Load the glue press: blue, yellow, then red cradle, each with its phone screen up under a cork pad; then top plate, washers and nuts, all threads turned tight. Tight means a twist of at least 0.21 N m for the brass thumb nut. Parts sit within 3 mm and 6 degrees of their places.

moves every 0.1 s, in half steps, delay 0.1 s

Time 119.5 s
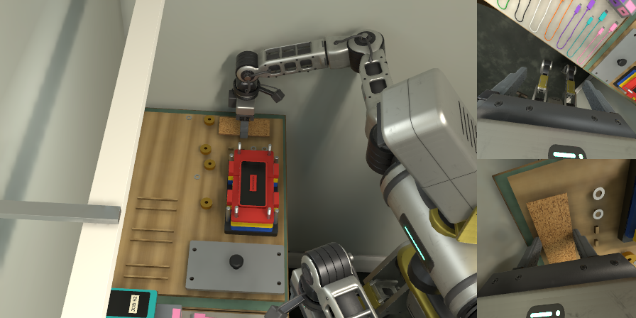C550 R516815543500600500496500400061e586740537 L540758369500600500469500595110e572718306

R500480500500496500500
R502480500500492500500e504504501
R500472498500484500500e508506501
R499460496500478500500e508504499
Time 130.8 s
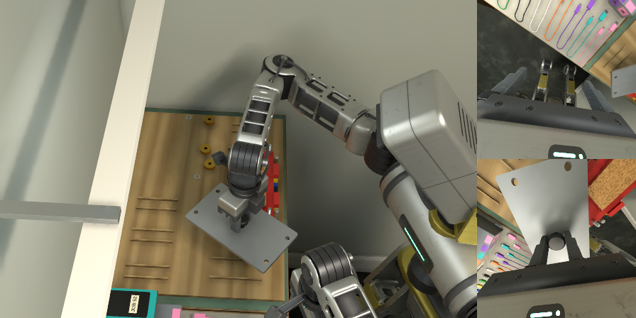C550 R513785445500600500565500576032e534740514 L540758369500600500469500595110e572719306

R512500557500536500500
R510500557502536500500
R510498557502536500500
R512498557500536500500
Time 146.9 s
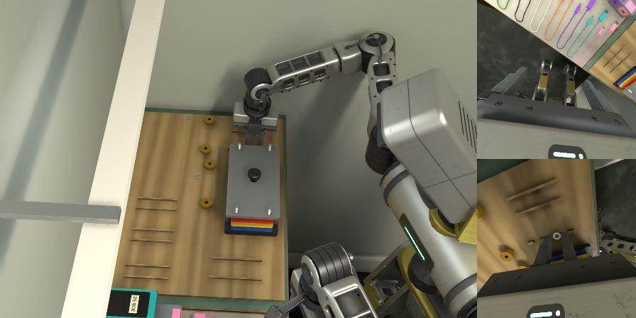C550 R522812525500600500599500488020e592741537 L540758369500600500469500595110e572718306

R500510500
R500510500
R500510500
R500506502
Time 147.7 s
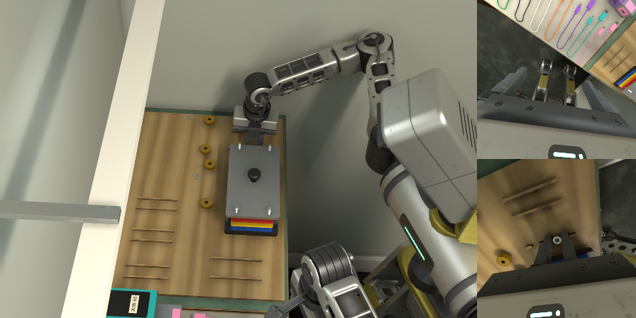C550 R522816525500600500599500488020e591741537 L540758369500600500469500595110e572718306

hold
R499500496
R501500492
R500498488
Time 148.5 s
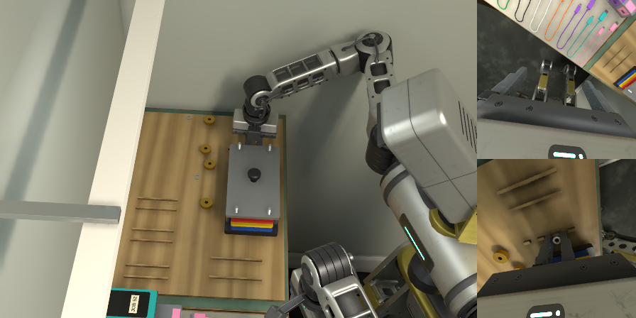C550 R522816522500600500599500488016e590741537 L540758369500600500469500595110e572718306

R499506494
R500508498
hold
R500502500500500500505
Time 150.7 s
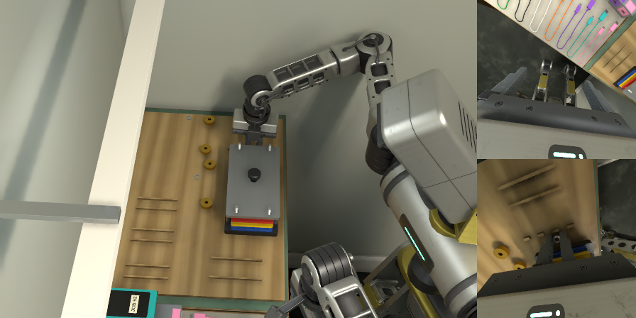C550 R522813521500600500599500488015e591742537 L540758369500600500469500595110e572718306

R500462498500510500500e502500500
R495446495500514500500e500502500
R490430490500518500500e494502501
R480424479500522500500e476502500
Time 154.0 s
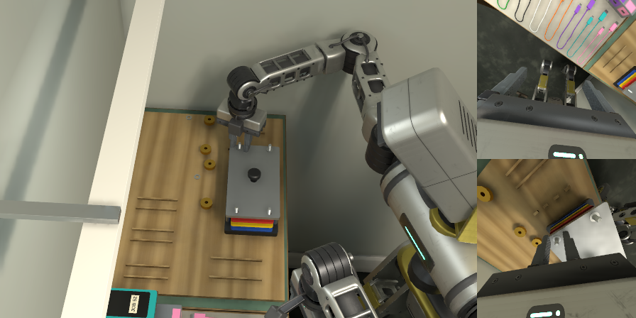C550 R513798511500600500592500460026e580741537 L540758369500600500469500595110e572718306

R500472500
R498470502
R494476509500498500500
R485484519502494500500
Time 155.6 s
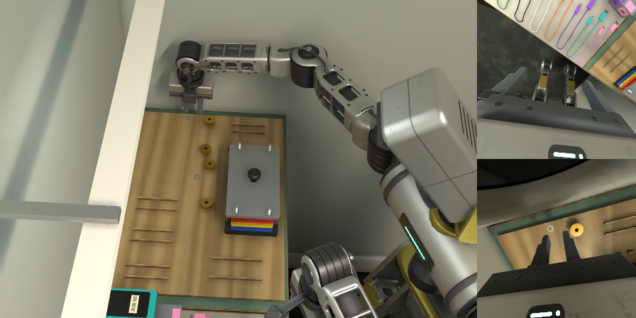C550 R480807551501599515600500493026e550744526 L540758369500600500469500595110e572718306

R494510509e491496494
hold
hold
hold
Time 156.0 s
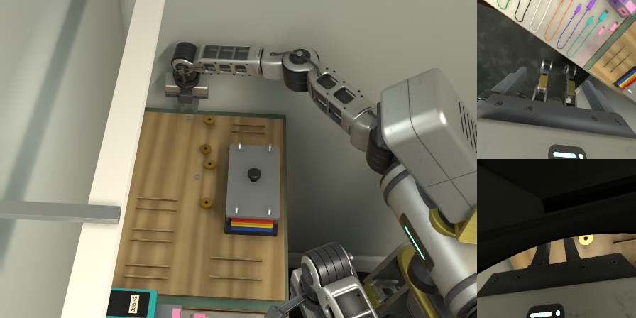C550 R478810554500599517600500496026e546744524 L540758369500600500469500595110e572718306

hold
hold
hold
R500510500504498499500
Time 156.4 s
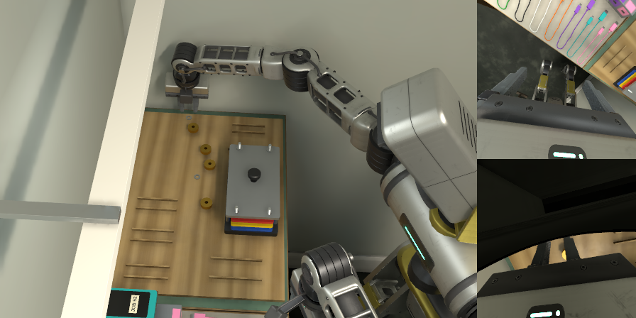C550 R478810554500598517600500496026e547744524 L540758369500600500469500595110e572718306

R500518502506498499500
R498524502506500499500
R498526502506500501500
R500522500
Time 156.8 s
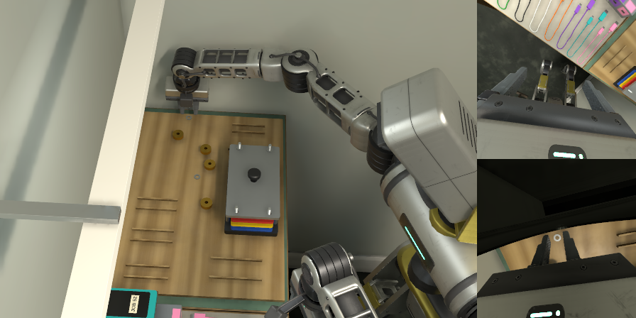C550 R478813555501598521600500496026e546745524 L540758369500600500469500595110e572718306

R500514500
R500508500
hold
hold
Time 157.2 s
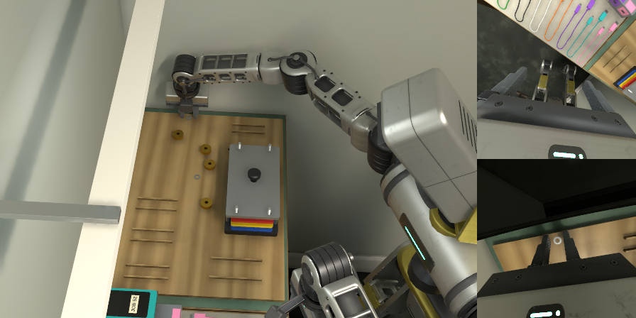C550 R478816555500597522600501497026e546746524 L540758369500600500469500595110e572718306

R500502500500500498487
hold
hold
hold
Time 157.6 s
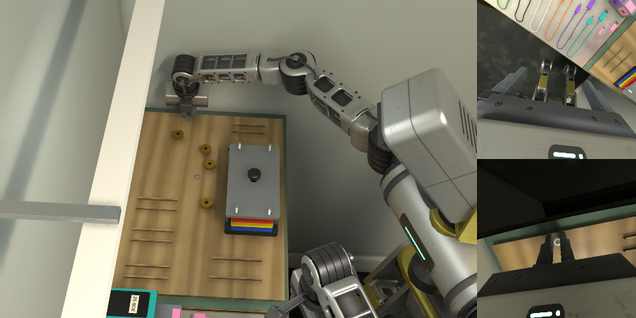C550 R478816555501597522600500497014e545746524 L540758369500600500469500595110e572718306

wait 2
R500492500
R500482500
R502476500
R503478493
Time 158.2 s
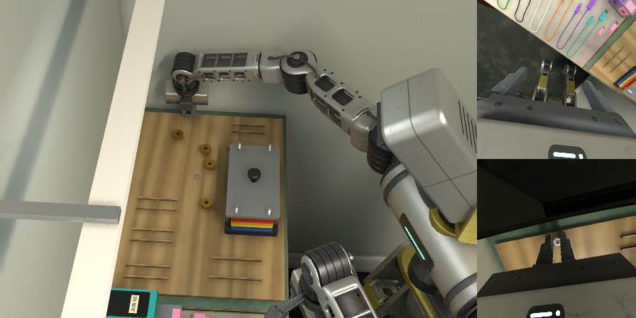C550 R478814555501597522600500497015e546745524 L540758369500600500469500595110e572718306

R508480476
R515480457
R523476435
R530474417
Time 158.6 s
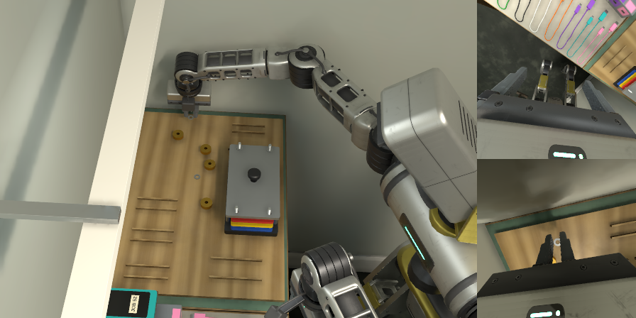C550 R481809547501597522600500497015e550743527 L540758369500600500469500595110e572718306

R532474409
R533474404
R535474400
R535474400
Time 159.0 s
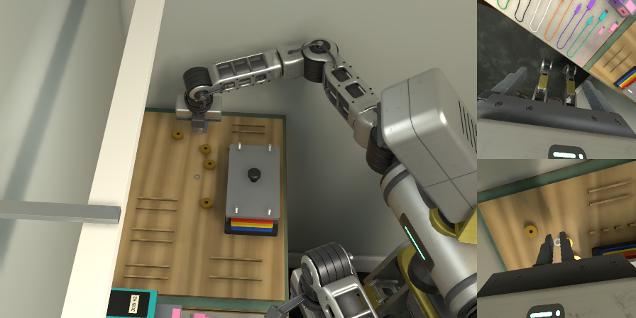C550 R488803527500597523600500497015e557742530 L540758369500600500469500595110e572718306

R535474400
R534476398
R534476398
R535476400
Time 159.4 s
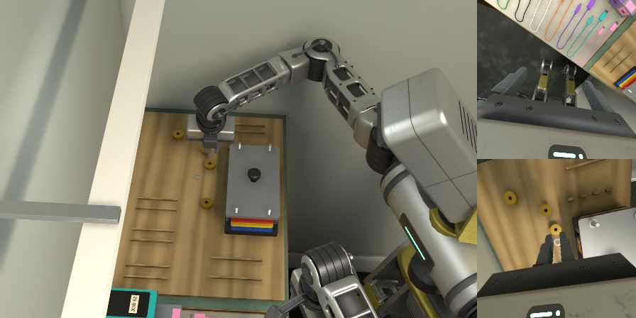C550 R496797505501597523600500497015e558742531 L540758369500600500469500595110e572718306

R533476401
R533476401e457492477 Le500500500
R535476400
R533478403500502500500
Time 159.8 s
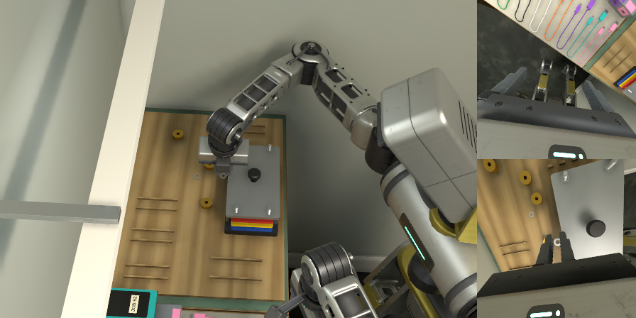C550 R503792483501597523600500497015e550741527 L540758369500600500469500595110e572718306

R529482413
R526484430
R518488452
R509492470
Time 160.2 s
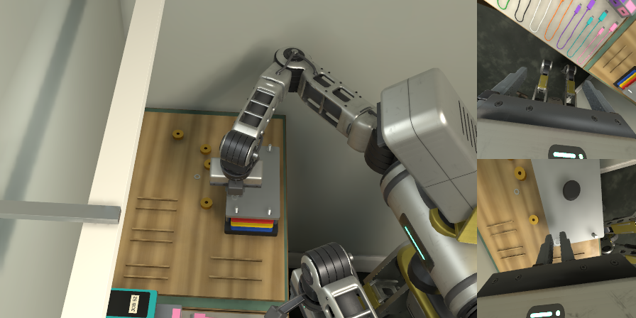C550 R510788465501597523600500496015e540740519 L540758369500600500469500595110e572718306

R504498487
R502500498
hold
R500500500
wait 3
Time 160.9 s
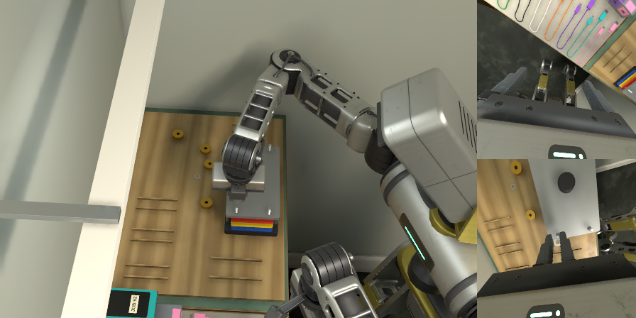C550 R511787463501597523600500496015e537739517 L540758369500600500469500595110e572718306

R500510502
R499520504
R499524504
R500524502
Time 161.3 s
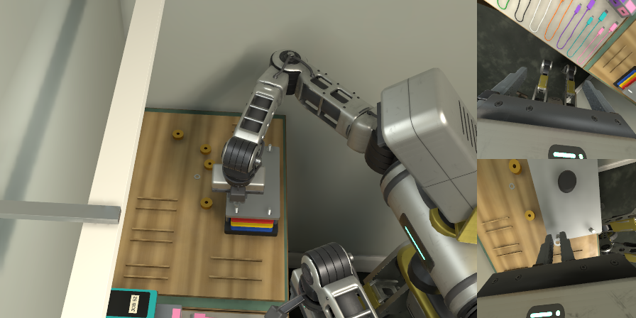C550 R511790463501597523600500496015e538740517 L540758369500600500469500595110e572718306

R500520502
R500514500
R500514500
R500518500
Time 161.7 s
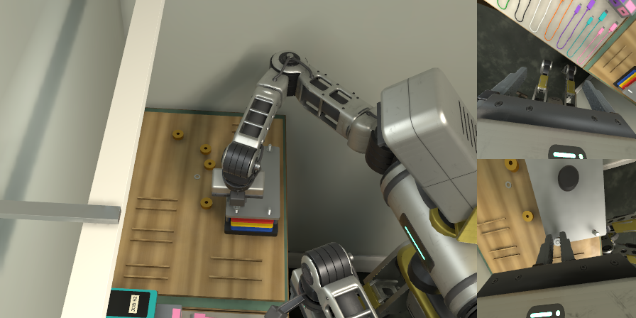C550 R511794463501597523600500496015e538741518 L540758369500600500469500595110e572718306

R500520500
R500518500500500500511
R500510500
hold
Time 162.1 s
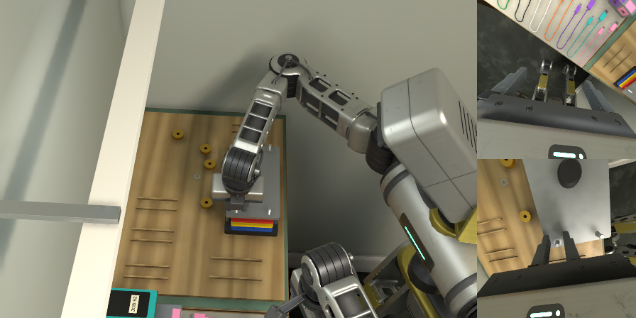C550 R511798464501597523600500496026e538743518 L540758369500600500469500595110e572718306

R500498498496500501500
R500494498492500501500
R499486496486500501500
R499482496480500500500
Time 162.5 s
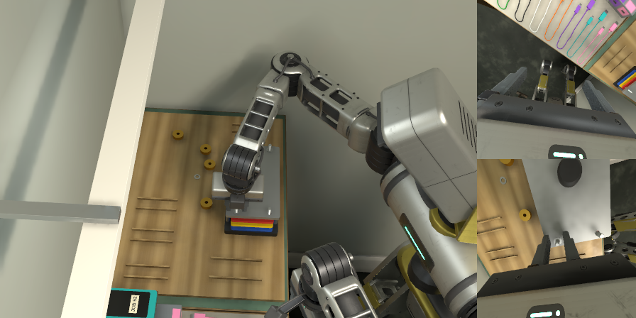C550 R511797463501598518600500496026e539743519 L540758369500600500469500595110e572718306

R499480496478500502500
R499480494480500502500
R501484496486500501500
R500490498490500500500
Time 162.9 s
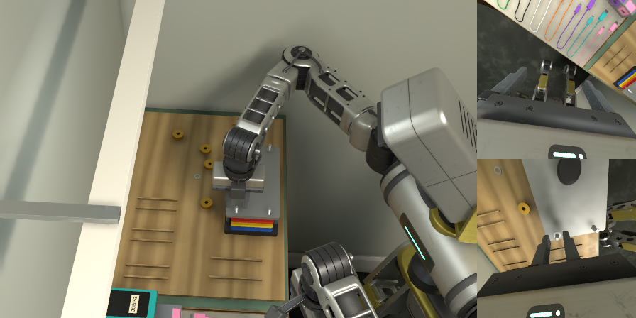C550 R510793462500600503600500496026e545742523 L540758369500600500469500595110e572718306

hold
hold
hold
R499494504
R494490511
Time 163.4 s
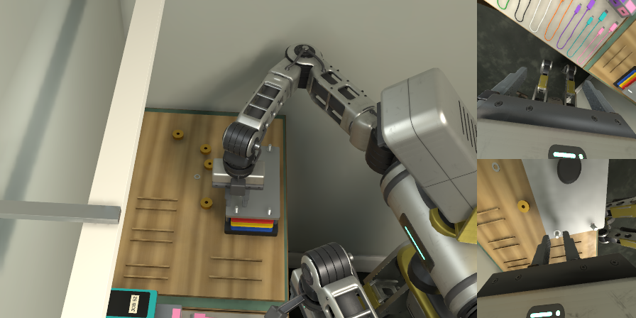C550 R510792462500600500600500496026e546741524 L540758369500600500469500595110e572718306

R481494530
R470504548
R461518564
R452528574
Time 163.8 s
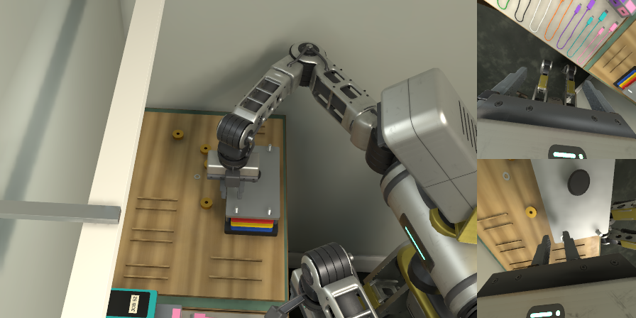C550 R507791468500600500600500496026e549741526 L540758369500600500469500595110e572718306

R449534578
R449536578
R453540578
R454542573
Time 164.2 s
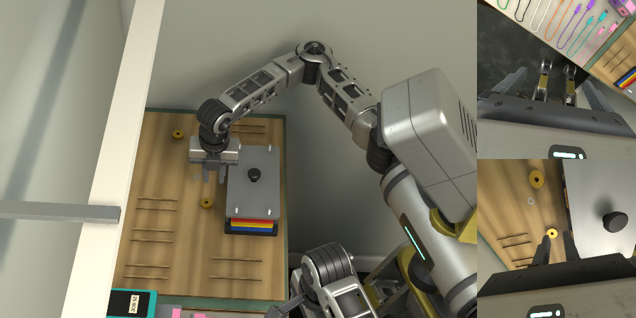C550 R496798485500600500600500496026e553742528 L540758369500600500469500595110e572718306

R462542562
R472538546
R483530528
R492522512
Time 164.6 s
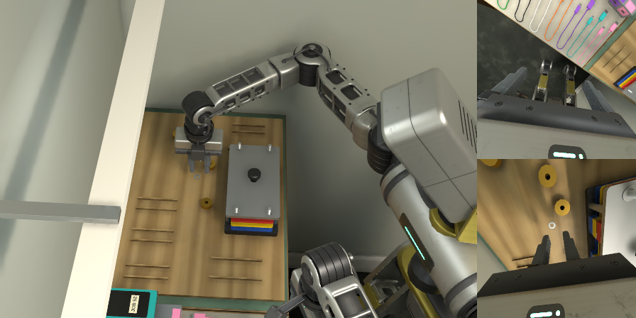C550 R487807499500600500600500496026e553743528 L540758369500600500469500595110e572718306

R496510503
hold
hold
hold
R500500500
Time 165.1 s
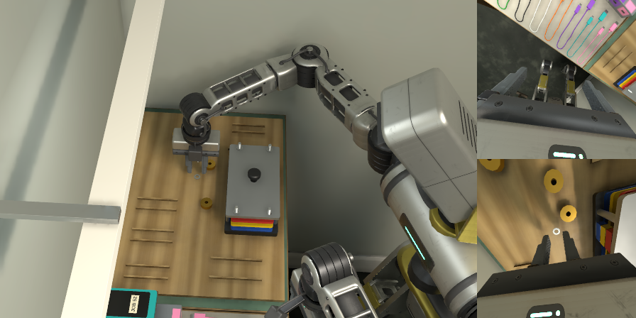C550 R486810500500600500600500496026e552744528 L540758369500600500469500595110e572718306

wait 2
R500510500
R500518502
R500526502
R500528500
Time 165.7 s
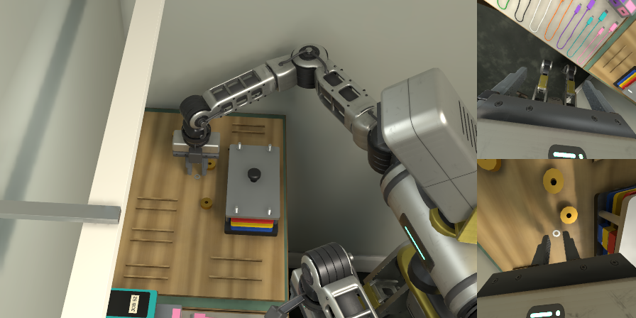C550 R486813501500600500600500496026e552744528 L540758369500600500469500595110e572718306

R500522500e494496499
R500514500
hold
hold
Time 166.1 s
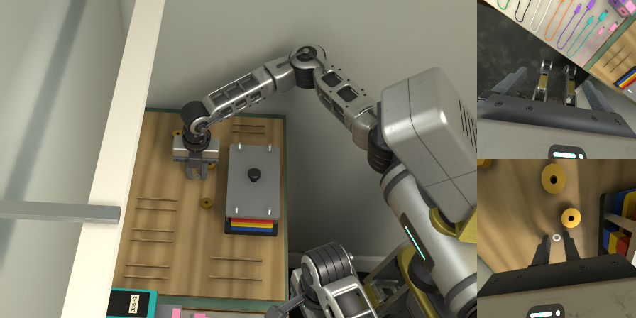C550 R486817501500600500600500496025e551744527 L540758369500600500469500595110e572718306

R500502500500500500475
hold
hold
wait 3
R502492502
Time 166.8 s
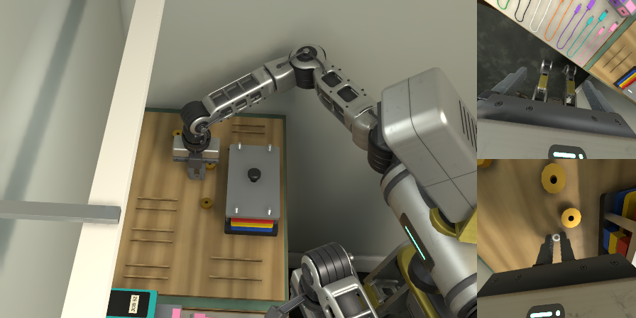C550 R486817501500600500600500496015e551744527 L540758369500600500469500595110e572718306

R502484502
R500478500
R500476498500498500500
R501470496500494500500
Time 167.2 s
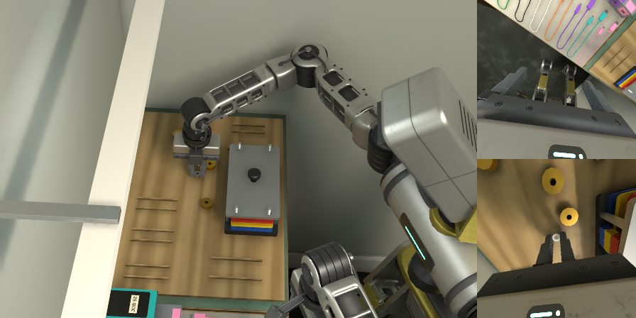C550 R486813501500600500600500496015e552744528 L540758369500600500469500595110e572718306

R508462490500492498500
R524450477500490498500
R538442465500486500500
R552444452500482500500
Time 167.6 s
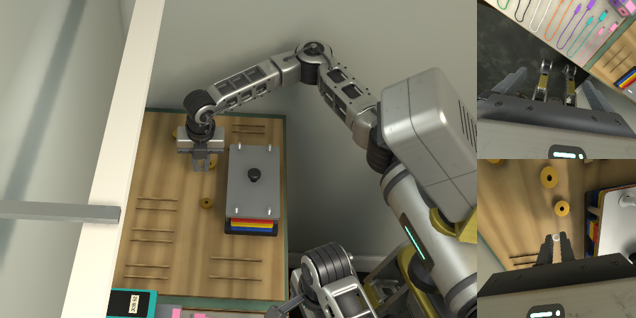C550 R490804497500600500600500503015e554742529 L540758369500600500469500595110e572718306

R563452442500480500500
R568460437500480498500
R569464435500482498500
R569468433500482498500
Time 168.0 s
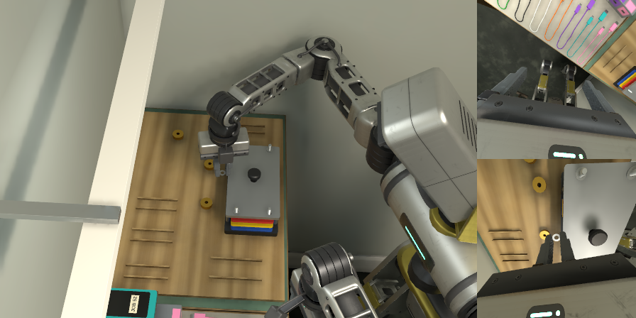C550 R504793484500600500598500518015e559741531 L540758369500600500469500595110e572718306

R571472432500480498500
R573476432498480498500
R569480435498482500500
R561488442500484500500
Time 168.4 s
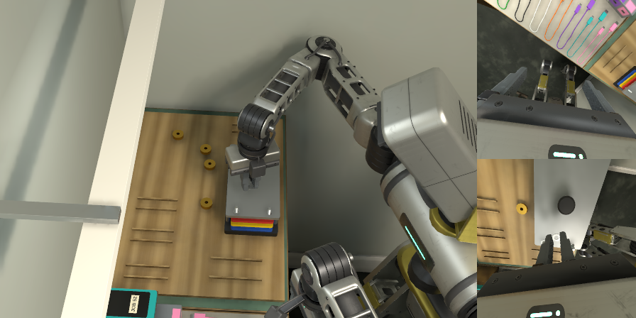C550 R520787470500600500595500533015e558740531 L540758369500600500469500595110e572718306

R550496452500488498500
R533504468500492498500
R517510483498494498500
R507508495
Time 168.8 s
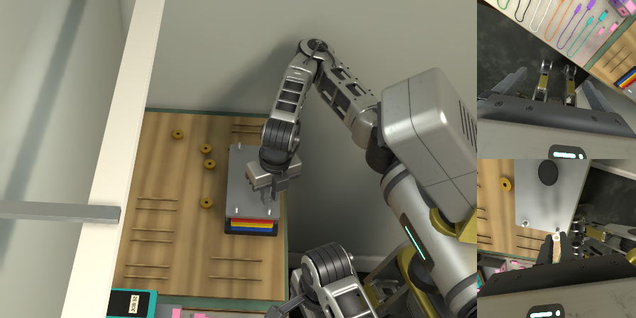C550 R529787461500600500591500540015e553740528 L540758369500600500469500595110e572718306

hold
hold
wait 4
R500510498
R498520498
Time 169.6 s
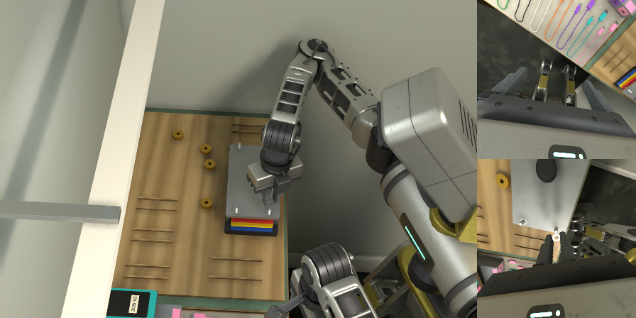C550 R530787460500600499591500541015e553740528 L540758369500600500469500595110e572718306

R498524500
R500524500
R500520500
R500516500
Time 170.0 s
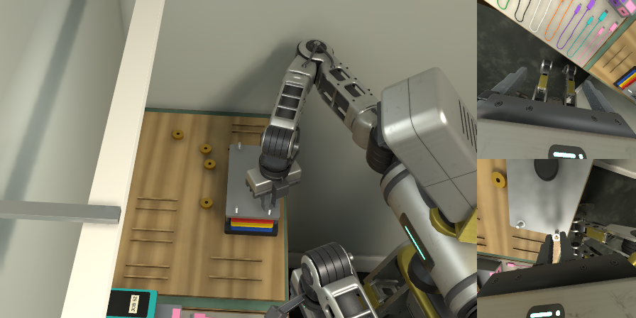C550 R529792460500600499591500541015e553741528 L540758369500600500469500595110e572718306

R500516500
R502516500
R500518500
R500518500500500500511
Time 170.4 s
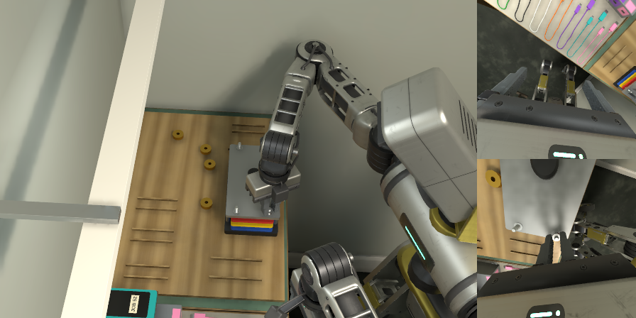C550 R530796460500600500591500541015e553742529 L540758369500600500469500595110e572718306

R500512500
hold
hold
hold
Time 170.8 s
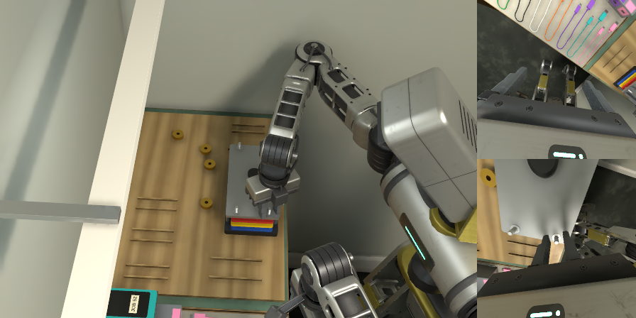C550 R530799460500600500591500541026e553742528 L540758369500600500469500595110e572718306

hold
R500490500
R500480500
R500474500
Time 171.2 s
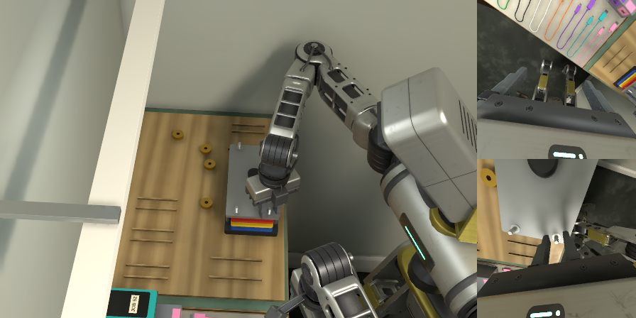C550 R529798460500600499591500541026e553742528 L540758369500600500469500595110e572718306

R498470500
R492474503502498500500
R485482507500494500514
R468488516500488500500
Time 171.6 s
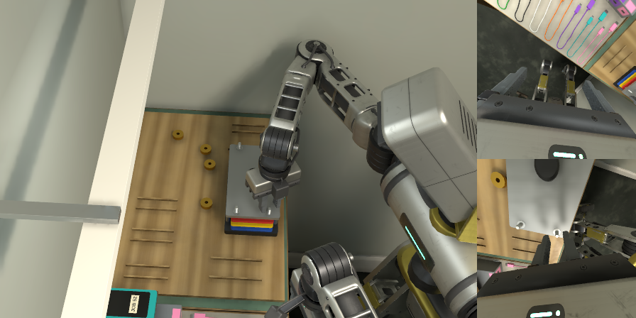C550 R529792460500600500591500542026e553741528 L540758369500600500469500595110e572718306

R448492526500484500500
R429496533500478500500
R418500539500474500500
R414508542500472500500e489496494 Le500502500
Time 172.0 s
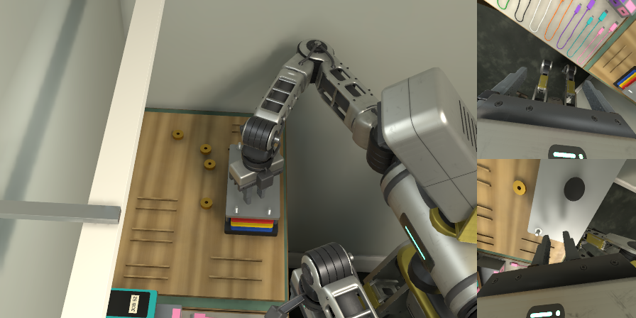C550 R518790465500600500585500553027e553741528 L540758369500600500469500595110e572718306

R414516542500472502500
R420532539500472502500
R435550532502474500500
R455558520500478502500
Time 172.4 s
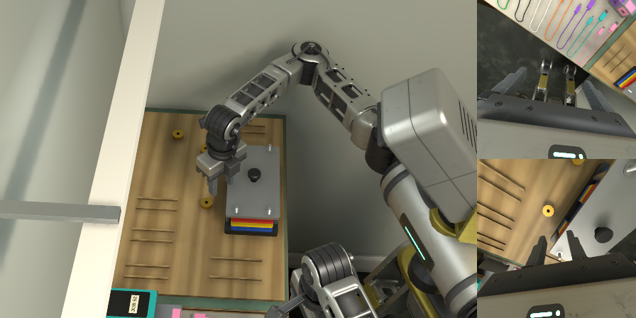C550 R499794475500600499572500569040e550741526 L540758369500600500469500595110e572718306

R475558511500482502500
R489544506500486502500
R496528503500492500500
R500512500
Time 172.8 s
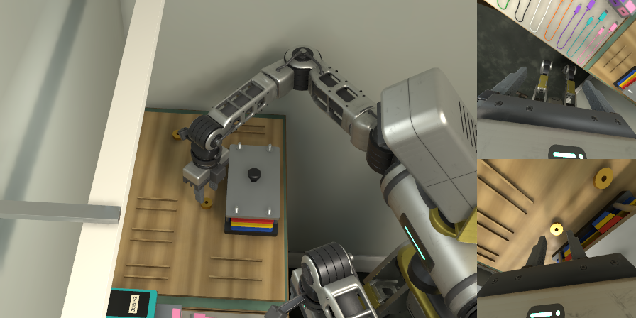C550 R492805478500600500561500579040e547743525 L540758369500600500469500595110e572718306

hold
hold
hold
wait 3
R500506500
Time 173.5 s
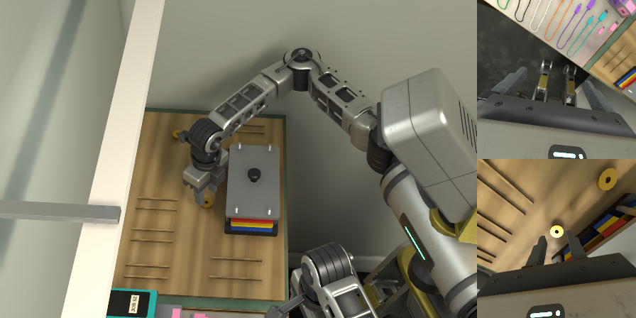C550 R492807478500600500561500580040e547744525 L540758369500600500469500595110e572718306

R500516500
R500528502
R500534502500498500500
R502530500
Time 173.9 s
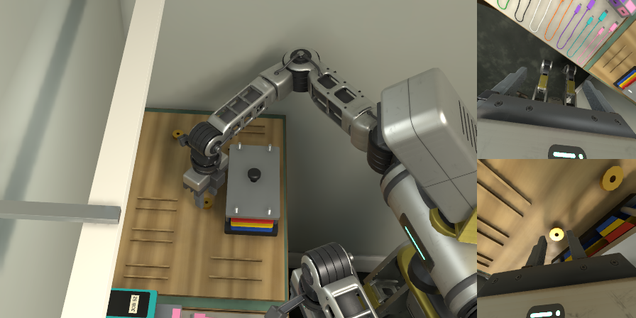C550 R493811478500600500561500580040e547744525 L540758369500600500469500595110e572718306

R500522500
R500516500
R500512500
hold
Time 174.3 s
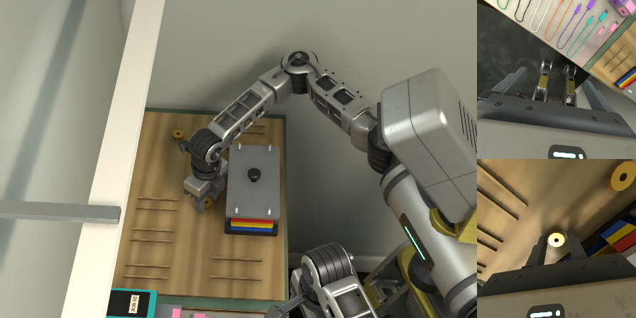C550 R493816478500600500560500580040e546746524 L540758369500600500469500595110e572718306

hold
R500500500500500500460
hold
hold
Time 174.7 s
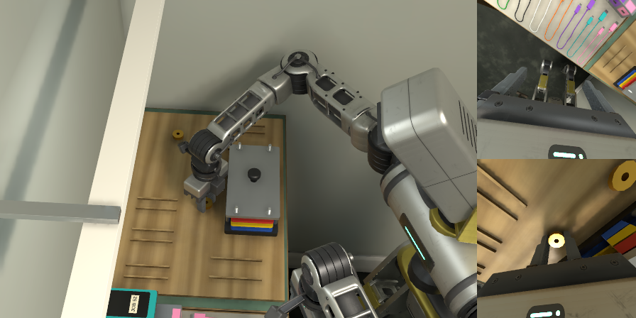C550 R493816478500600500560500580029e546746524 L540758369500600500469500595110e572718306

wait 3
R500490500
R500480500
R500478500
R500480500500498500500
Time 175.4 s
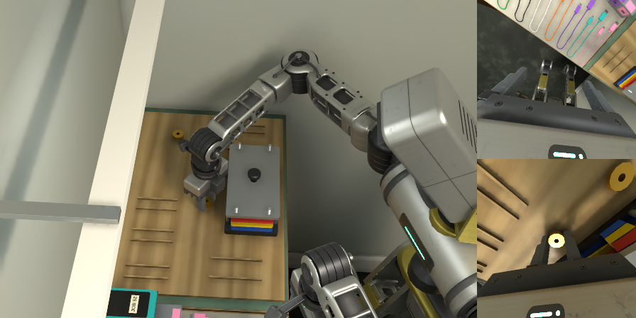C550 R493814478500600500560500580029e546745524 L540758369500600500469500595110e572718306

R500480500500492500500
R502478498500484500500
R503472495500476500500
R505466495500470500500
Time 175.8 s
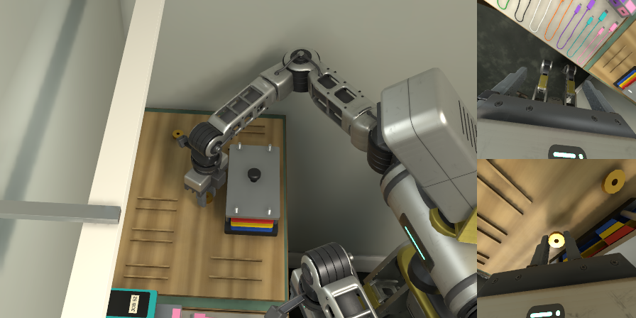C550 R493810478500600500555500584029e547744525 L540758369500600500469500595110e572718306

R507462493500466500500
R510462490500464500500
R514462485500464500500
R517466483500464500500
